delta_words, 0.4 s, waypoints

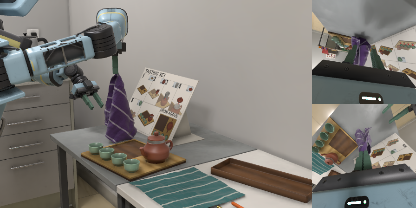R -164 292 1734, 1 100 0, -18 0 98, 2. L -263 464 1849, 55 61 -58, 73 0 69, 42. Base. Camera 579, 0 24 97, 100 0 0

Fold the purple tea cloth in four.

R down 3 ccw 1 open 2 L right 0 B500500500
